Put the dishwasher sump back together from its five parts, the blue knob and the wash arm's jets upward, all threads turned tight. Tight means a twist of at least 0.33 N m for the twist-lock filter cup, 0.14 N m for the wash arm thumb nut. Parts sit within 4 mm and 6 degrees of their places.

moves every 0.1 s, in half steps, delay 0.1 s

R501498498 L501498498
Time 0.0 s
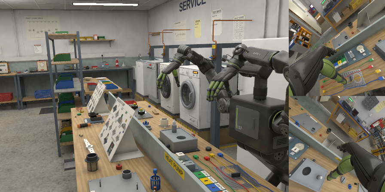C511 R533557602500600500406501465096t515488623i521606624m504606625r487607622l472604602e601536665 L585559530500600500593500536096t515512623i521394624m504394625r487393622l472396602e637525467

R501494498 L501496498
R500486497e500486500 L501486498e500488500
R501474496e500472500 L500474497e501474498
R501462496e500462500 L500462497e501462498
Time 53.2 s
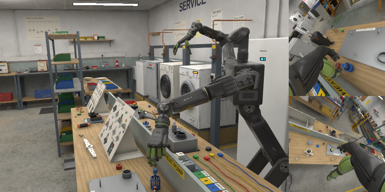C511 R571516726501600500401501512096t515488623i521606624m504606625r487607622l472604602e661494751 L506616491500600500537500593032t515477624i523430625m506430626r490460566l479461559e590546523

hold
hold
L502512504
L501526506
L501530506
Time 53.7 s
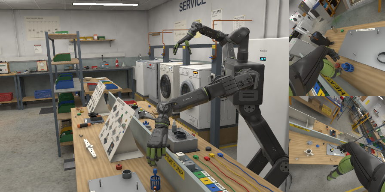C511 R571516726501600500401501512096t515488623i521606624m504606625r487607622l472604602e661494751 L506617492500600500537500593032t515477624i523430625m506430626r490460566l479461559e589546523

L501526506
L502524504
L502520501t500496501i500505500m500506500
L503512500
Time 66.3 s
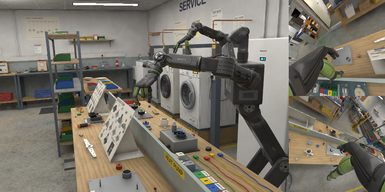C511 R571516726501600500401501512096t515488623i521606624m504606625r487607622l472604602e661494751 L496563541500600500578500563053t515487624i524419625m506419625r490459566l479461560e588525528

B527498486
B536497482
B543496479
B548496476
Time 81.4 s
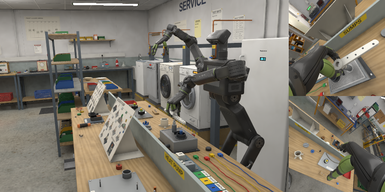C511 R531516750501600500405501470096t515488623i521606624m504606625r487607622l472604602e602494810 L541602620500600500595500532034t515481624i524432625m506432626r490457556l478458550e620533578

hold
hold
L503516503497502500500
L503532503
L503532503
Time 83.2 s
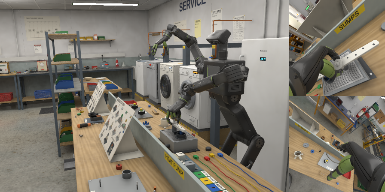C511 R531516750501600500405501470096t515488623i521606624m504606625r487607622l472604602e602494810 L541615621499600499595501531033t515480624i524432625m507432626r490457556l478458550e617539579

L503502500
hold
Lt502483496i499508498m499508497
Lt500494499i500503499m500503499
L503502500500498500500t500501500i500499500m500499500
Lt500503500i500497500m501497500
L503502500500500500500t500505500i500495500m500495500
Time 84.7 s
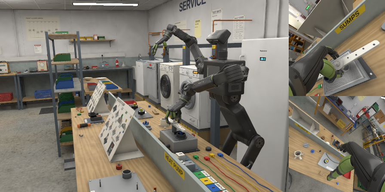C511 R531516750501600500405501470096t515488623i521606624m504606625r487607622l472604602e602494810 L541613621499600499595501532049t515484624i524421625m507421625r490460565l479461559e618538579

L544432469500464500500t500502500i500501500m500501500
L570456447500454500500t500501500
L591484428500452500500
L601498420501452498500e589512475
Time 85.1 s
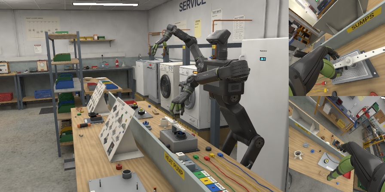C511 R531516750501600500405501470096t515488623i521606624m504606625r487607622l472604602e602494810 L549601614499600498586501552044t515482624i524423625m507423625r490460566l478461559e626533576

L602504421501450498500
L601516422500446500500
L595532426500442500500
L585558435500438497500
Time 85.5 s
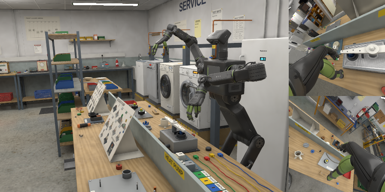C511 R531516750501600500405501470096t515488623i521606624m504606625r487607622l472604602e602494810 L570602596499600499561501580045t515483624i524423625m507423625r490460566l478461559e646538571

L570584447500436497500
L549602463498438499500
L528606479497446500500
L513588490497460500500
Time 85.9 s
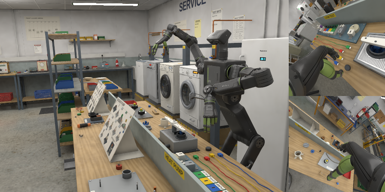C511 R531515750500600500405501470096t515488623i521606624m504606625r487607622l472604602e602494810 L584619584500600500519500598045t515483624i524423625m507423625r490460566l478461559e650545570

L505562497500474500500
L502530501500486500500
L502508501
hold
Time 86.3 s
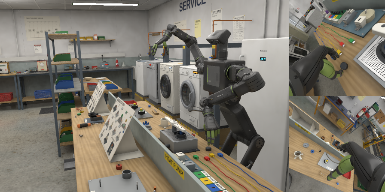C511 R531516750501600500405501470096t515488623i521606624m504606625r487607622l472604602e602494810 L585633583500600500497500600045t515483624i524423625m507423625r490460566l478461559e641549571

hold
L500512500
L499528502
L500534503502500501500
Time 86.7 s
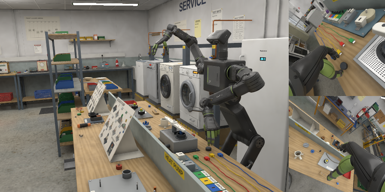C511 R531516750501600500405501470096t515488623i521606624m504606625r487607622l472604602e602494810 L585635583500600499497501600045t515483624i524423625m507423625r490460566l478461559e640550571

L502530501e499522502
L503524500500500500500e500528503
L503522500t500496500i500505500m500505500
L502512501500502500500
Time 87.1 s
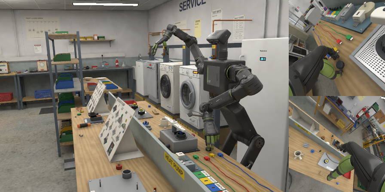C511 R531516750501600500405501470096t515488623i521606624m504606625r487607622l472604602e602494810 L585642583500600500497500600045t515483624i524423625m507423625r490460566l478461559e638554572

Lt500496500i500505500
L502498501t500496500i500505500m500505500
Li500505500m500505500
Lt500497500i500505500
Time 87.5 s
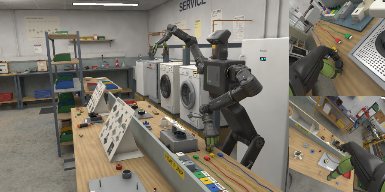C511 R531516750501600500405501470096t515488623i521606624m504606625r487607622l472604602e602494810 L585643583500600500497500600035t515479624i524429625m507429625r490460566l478461559e638555572

Lt500497500i500505500m500505500
Lt500496500i500505500m500505500
L502498501500498500500t500501500i500506500
Lt500499500i500501500m500501500
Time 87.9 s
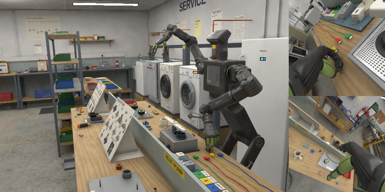C511 R531516750501600500405501470096t515488623i521606624m504606625r487607622l472604602e602494810 L585644583500600500497500600027t515477624i524434626m507434625r490460566l478461559e638555572

Lt501490498i499504498m499503498r500500499l501500499
Lt502480495i499506497m499506497r500500497l501500497
Lt502477494i498509497m499509496
L502494501i498510497r500500497
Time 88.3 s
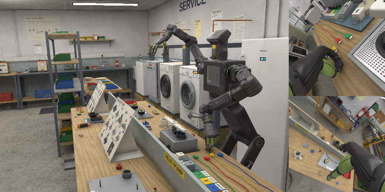C511 R531516750501600500405501470096t515488623i521606624m504606625r487607622l472604602e602494810 L585644583500600500496500600025t515475624i524436625m506435625r490460565l479461558e638555572

L504472501i498511497m500510496r500500497l501500498
L507446504499498502500l501499498
L524420509499492502500t501480494r500500497l500499498
L540404515500488500500m500509497r500499497l500500498
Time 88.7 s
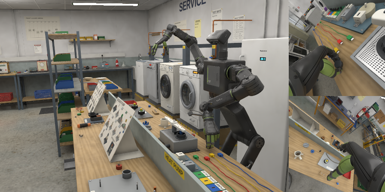C511 R531516750501600500405501470096t515488623i521606624m504606625r487607622l472604602e602494810 L586638584500600500496500600024t516474624i523436625m506436625r490460561l479460555e641554571

L547394518500484500500
L546390520501484498500r500499498l500499498
L532388527501482498500e524472502
L512392536500478500500e486466501
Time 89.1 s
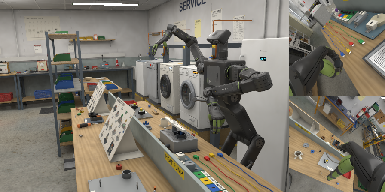C511 R531516750501600500405501470096t515488623i521606624m504606625r487607622l472604602e602494810 L595616587500600500486500599024t515474624i524436625m506435625r490459558l479460553e652548570

L470410548500478500500r500499498l500499499e428454505
L431436557501480498500e382440517
L402464559501482498500e360424534
L392486555501482498500r499499499e363418552
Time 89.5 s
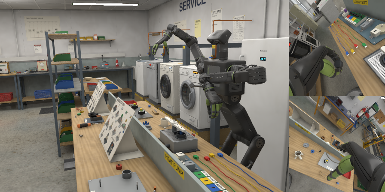C511 R531515750500600500405500470096t515488623i521606624m504606625r487607622l472604602e602494810 L590598596499600500471500596024t515474624i524436625m506435625r490458556l478458551e639539572

L391494553500484500500e373432566
L394496552499486502500e385450573
L395496551499486502500e395472576
L394496550500486503500
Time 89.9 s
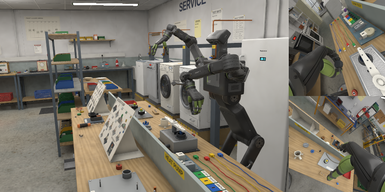C511 R530516750501600500405501470096t515488623i521606624m504606625r487607622l472604602e602494810 L567596608500600500460500592024t515474624i524436625m506435625r490458556l478458551e612525585

L398502548502488501500
L406508544500488503500
L439524530499488502500
L474536512499492502500
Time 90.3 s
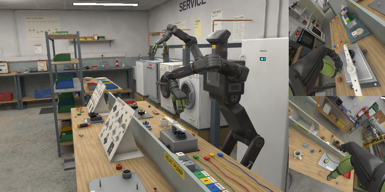C511 R531516750501600500405501470096t515488623i521606624m504606625r487607622l472604602e602494810 L545597619500600500451500587024t515474624i524436625m506435625r490457556l478458551e593526602

L494526501500496503500
hold
hold
L504498498
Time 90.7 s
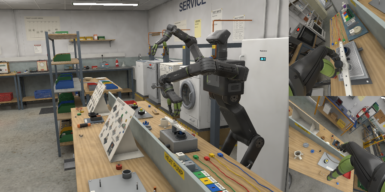C511 R531516750501600500405501470096t515488623i521606624m504606625r487607622l472604602e603494810 L541602621500600500447500585024t515474624i524436625m506435625r490457556l478458551e589530605

hold
hold
L500510497
L501520496
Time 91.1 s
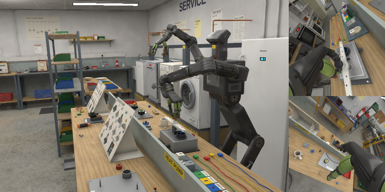C511 R531516750501600500405501470096t515488623i521606624m504606625r487607622l472604602e602494810 L541602621499600500447500585024t515474624i524436625m506435625r490457556l478458551e589530605

L501522496
L501518496502500501500
L504514495e500502500
L507510495
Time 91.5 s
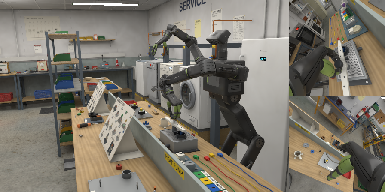C511 R531516750501600500405501470096t515488623i521606624m504606625r487607622l472604602e602494810 L540607621499600500447499585024t515474624i524436625m506435625r490457556l478458551e588533605

L507506498
L508506499
L507506498
L505506497
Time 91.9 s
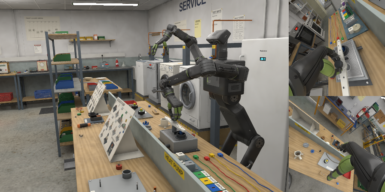C511 R531516750501600500405501470096t515488623i521606624m504606625r487607622l472604602e602494810 L541609620499600501447499585024t515474624i524436625m506435625r490457556l478458551e589533605

hold
L504500498
hold
hold
L504502498
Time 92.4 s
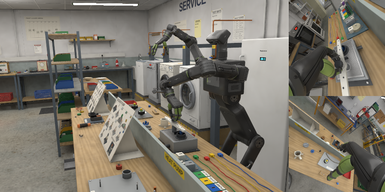C511 R531516750501600500405501470096t515488623i521606624m504606625r487607622l472604602e602494810 L542610620499600501447499585023t515474624i524436625m506436625r490457556l478458551e589534605

L501504498500506500500
L501504498500542500500
L500504500500582500500
L501504498500602500500e534470468
L501504498500608500500
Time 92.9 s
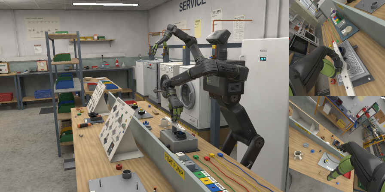C511 R531516750501600500405501470096t515488623i521606624m504606625r487607622l472604602e602494810 L541610620499600501474499597023t515474624i524436625m506436625r490457556l478458551e591532602

L503504500498608499500
L504506501500606500500e564506439
L504506501500606500500
L504506501500608500500e586528431
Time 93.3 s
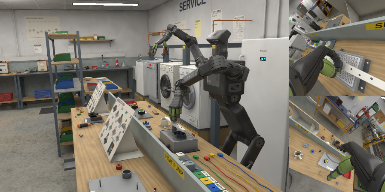C511 R531516750501600500405501470096t515488623i521606624m504606625r487607622l472604602e602494810 L541610621500600501549499587023t515474624i524436625m506436625r490457556l478458551e602528591

L504506501499608502500
L506506499500606503500
L506506499500594500500
L506506499500580500500e534492487
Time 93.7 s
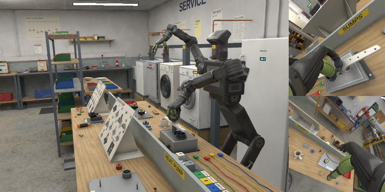C511 R531516750501600500405501470096t515488623i521606624m504606625r487607622l472604602e602494810 L541610621499600501596500527023t515474624i524436625m506436625r490457556l478458551e619532579

L506506499500572500500
L506506499500564503500
L504506498500556503500e509506495
L503506497500550500500e509534489
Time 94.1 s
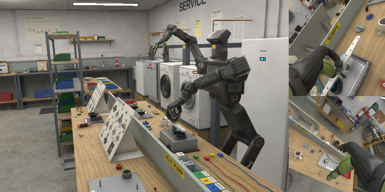C511 R531516750501600500405501470096t515488623i521606624m504606625r487607622l472604602e602494810 L541610621500600501597501474023t515474624i524436625m506435625r490457556l478458551e624529578

L503506497500550500500
L504508495500556500500
L504508495500562500500
L505508497500566500500
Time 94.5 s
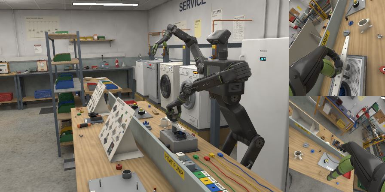C511 R531516750501600500405501470096t515488623i521606624m504606625r487607622l472604602e602494810 L541610621499600501580501439023t515474624i524435625m506435625r490457556l478458551e625537576

L505508497500580500500
L504508495498596499500e440532525
L504508495498604499500e425524537
L503508497499606502500t500481494r500499500e415520546
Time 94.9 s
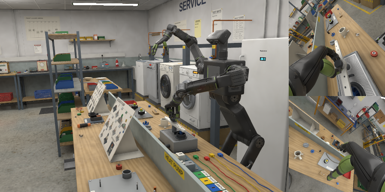C511 R531516750501600500405501470096t515488623i521606624m504606625r487607622l472604602e602494810 L541610621499600501533501406023t516473624i524435625m506435625r490457556l478458551e617545578

L504506495500606500500e414514556
L504506495498606499500
L503506497497608500500
L503506497497608500500e428506571
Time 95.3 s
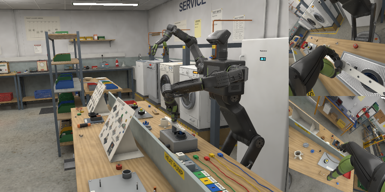C511 R531516750501600500405501470096t515488623i521606624m504606625r487607622l472604602e602494810 L541610621499600501458501409023t515473623i524435625m506435625r490457556l478458551e600548590

L503504497498606499500
L503504497498606499500e453492557
L503504497497606500500
L503504497497606500500
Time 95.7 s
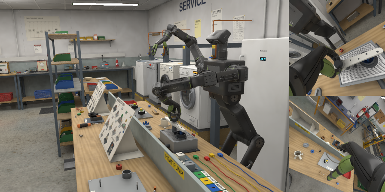C511 R531516750501600500405501470096t515488623i521606624m504606625r487607622l472604602e602494810 L541610621499600501406500465023t514473623i524435625m506435625r490457556l478458551e588548603

L503504497500576500500e489486517
L503504497500534500500
hold
L503502497500502500500
